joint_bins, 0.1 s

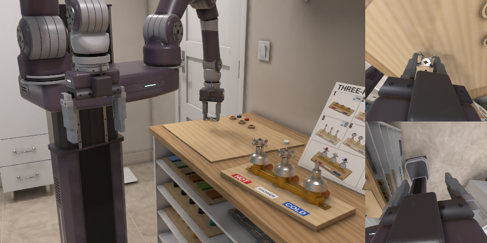R joints 3 2 35 112 0 31 -3, 357 -205 261, 0 0 -100, 0 -100 0, 94. L joints 109 36 46 86 0 11 14, -51 517 62, 0 0 -100, 84 55 0, 42. Torso joints 858. Base. Camera 1013 -526 491, -74 61 -29, 64 77 -1

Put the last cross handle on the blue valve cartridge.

128 128 128 128 128 128 128 255 119 115 130 140 128 127 136 89 128 128 128 128
